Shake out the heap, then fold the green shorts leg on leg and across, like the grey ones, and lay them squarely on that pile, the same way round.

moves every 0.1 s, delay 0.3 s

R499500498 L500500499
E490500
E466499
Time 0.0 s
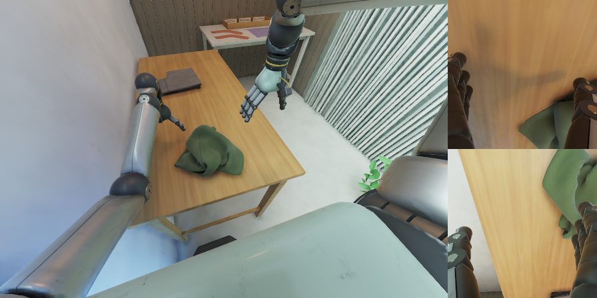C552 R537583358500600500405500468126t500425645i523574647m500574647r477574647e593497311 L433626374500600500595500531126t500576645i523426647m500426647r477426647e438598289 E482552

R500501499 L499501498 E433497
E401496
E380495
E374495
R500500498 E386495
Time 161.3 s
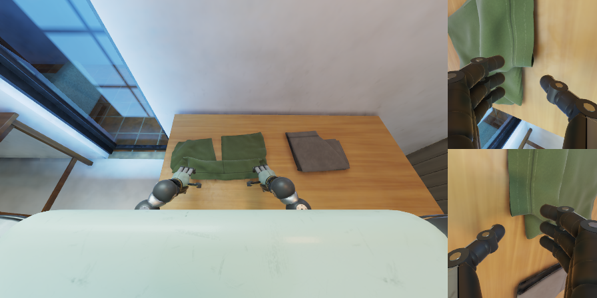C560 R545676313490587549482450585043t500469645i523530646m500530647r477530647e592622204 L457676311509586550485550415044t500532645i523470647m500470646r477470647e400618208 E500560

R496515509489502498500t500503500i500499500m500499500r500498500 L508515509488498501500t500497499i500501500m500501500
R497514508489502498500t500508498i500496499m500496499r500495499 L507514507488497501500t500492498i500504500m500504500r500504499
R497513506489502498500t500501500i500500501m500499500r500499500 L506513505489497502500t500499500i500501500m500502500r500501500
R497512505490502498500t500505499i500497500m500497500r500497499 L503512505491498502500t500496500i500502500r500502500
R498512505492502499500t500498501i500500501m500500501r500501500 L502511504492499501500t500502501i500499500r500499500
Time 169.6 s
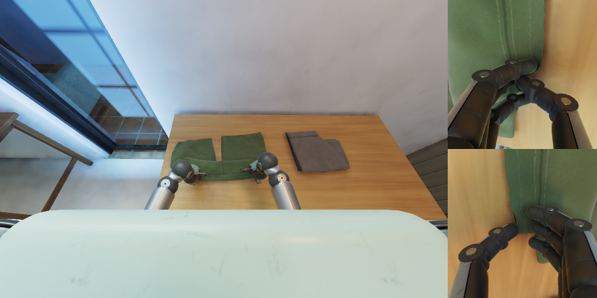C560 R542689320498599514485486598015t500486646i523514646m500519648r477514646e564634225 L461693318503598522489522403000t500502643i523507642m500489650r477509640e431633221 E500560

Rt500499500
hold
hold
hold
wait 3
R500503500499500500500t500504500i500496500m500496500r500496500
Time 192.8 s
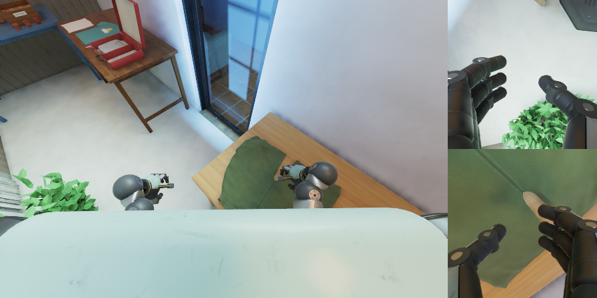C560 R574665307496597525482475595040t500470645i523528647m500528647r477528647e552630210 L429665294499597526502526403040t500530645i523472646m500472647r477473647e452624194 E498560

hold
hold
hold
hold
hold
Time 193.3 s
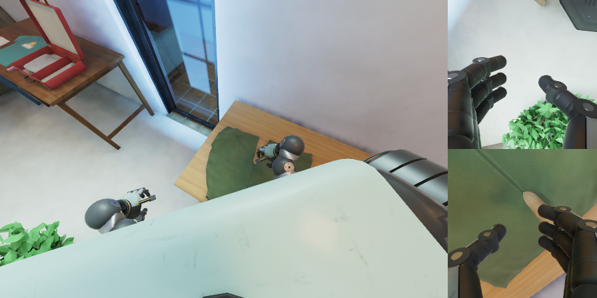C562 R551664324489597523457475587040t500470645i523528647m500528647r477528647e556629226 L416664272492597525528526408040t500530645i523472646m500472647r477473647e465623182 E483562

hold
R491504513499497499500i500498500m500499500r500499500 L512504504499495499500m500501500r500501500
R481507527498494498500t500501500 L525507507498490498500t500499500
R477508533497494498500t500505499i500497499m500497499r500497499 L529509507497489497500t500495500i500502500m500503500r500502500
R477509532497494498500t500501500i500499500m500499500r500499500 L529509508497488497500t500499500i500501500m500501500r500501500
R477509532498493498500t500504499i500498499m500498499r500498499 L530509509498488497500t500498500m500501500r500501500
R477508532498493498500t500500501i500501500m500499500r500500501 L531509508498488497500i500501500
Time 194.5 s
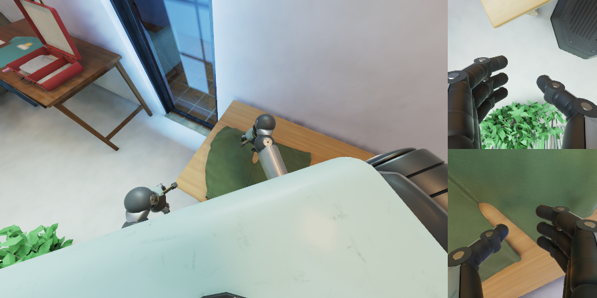C562 R535670346492598515442483580035t500473645i523525646m500526646r477526647e561635256 L435670277491598516554519418036t500527645i523473646m500474647r477474646e424623181 E482562

R478508530497494498500 L530508507497489497500
R478508530497493498500 L530508508498488497500
R477507531498493499500 L530508508498488497500
R477507531498493499500 L530508507497489497500
R477508531498494498500 L529508507497489497500
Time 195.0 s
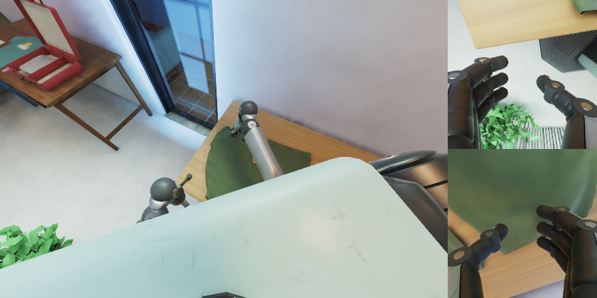C562 R521675364495600508431490572035t500473645i523526646m500526646r477526646e552632276 L452674282493599509574511433035t500527645i523474646m500474647r477474646e420628195 E482562

R477508530498494498500 L529508508498488497500
R478507530498493498500 L529508508498488497500
R478507530498493499500 L529508507498489497500
R479507528499494499500 L527507506498489498500
R486504517500496499500 L517504503498493499500
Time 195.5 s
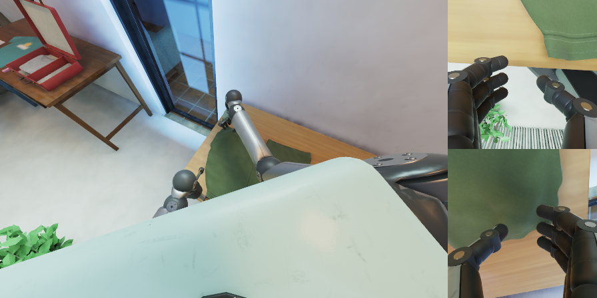C562 R508679382498600502422497563035t500473645i523526646m500526646r477526646e541624296 L468678286497600503587504451035t500527645i523474646m500474647r477474646e427632207 E482562

L506502501
hold
L500500498
hold
hold
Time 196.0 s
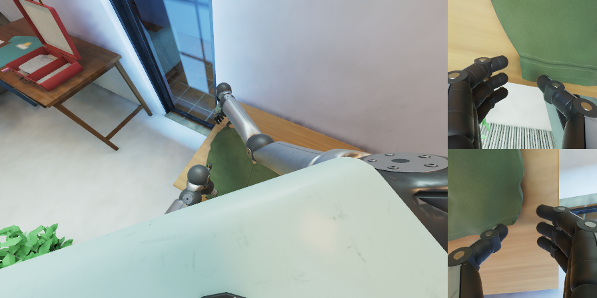C562 R500681393501600500417501555035t500473645i523526646m500526646r477526646e533612309 L479681289500600499594500465035t500527645i523474646m500474647r477474646e433634213 E482562

hold
hold
L500501499
hold
hold
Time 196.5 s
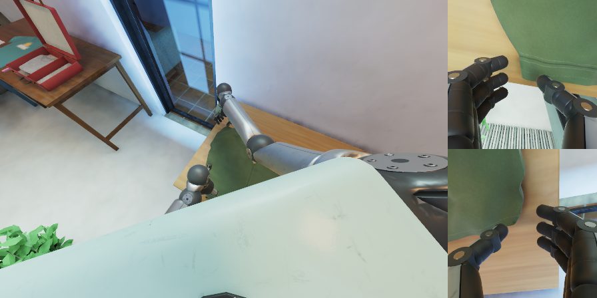C562 R500681393500600500417500555035t500473645i523526646m500526646r477526646e533613309 L479681289500600499593500465035t500527645i523474646m500474647r477474646e433634213 E482562

R502508496500504500500 L501508498500498500500
R504514493500508500500 L503515497500496500500
R504516493500509500500 L504517497501496500500
R503513495500509500500 L503515497501496500500
R502512496500507500500 L501513498500496500500
R500510497500505500500 L501511499500497500500
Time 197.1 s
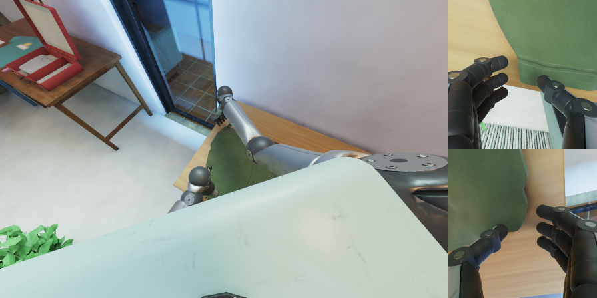C562 R501685391500600500421500562035t500473645i523526646m500526646r477526646e533614308 L480685288500600499595500468035t500527645i523474646m500474647r477474646e434634213 E482562

R500508498 L500510500
R500507499 L500508499
R500507499 L500506499
R500505499 L501506499
R500503499
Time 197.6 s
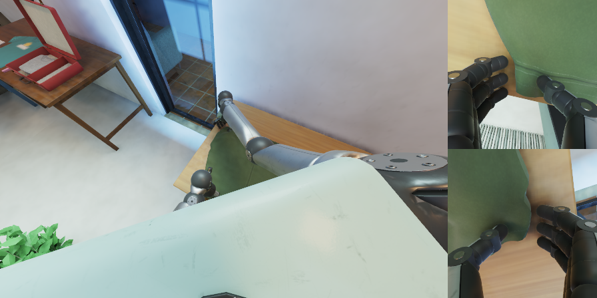C562 R501691390500600500428501569035t500473645i523526646m500526646r477526646e533614308 L480691288500600500596500473035t500527645i523474646m500474647r477474646e435634211 E482562

Rt500500499
L500501499t500501500
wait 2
R500503499 L500502499
R500505499 L500504499
Lt500501501
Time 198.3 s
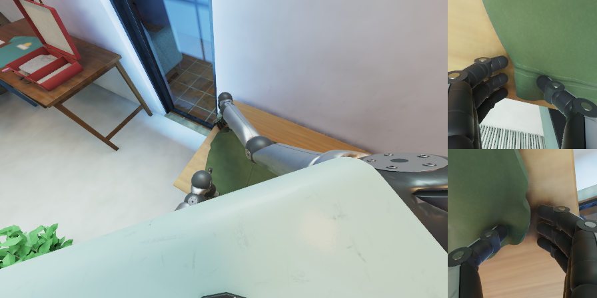C562 R501692390500600500428501569035t500473645i523526646m500526646r477526646e532613308 L480693288500600500596500472035t500527645i523474646m500474647r477474646e436634211 E482562

R501504499t500500501
hold
Ri500501501 Lt500502501
Ri500499501m500499501r500499501 Lt500500501i500501500m500502500r500501500
Rt500504500i500496500m500496500r500496500 Lt500496500i500504500m500505500r500505500
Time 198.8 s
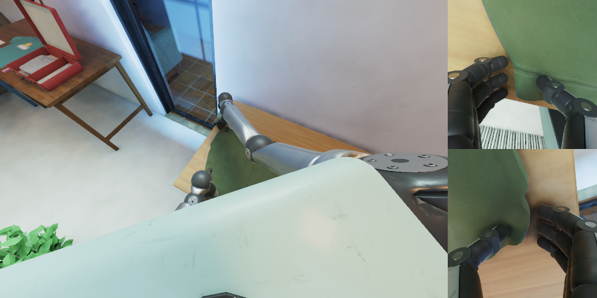C562 R501693391500600500427500569035t500473645i523525646m500525646r477526646e532613310 L480693289500600500596500473035t500527645i523474646m500474647r477474646e436634211 E482562

Rt500505500i500495500 Lt500495500m500505500
Ri500495500m500495500r500495500 Lt500495500i500504500m500505500r500505500
Rt500505500i500495500m500495500r500495500 Lt500495500i500504500m500505500r500505500
Rt500505500i500495500m500496500r500496500 Lt500495500i500504500m500505500r500505500
Ri500495500m500495500r500495500 Li500504500m500505500r500505500
Rt500505500i500495500m500495500r500495500 Lt500495500i500504500m500505500r500505500
